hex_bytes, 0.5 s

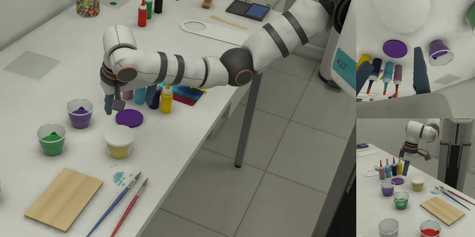R -96 748 985, -11 97 20, -88 0 -47, 96. Camera 839, 6 61 79, 100 -9 0

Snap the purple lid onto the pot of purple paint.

5D467CA5A8A1754A7A000
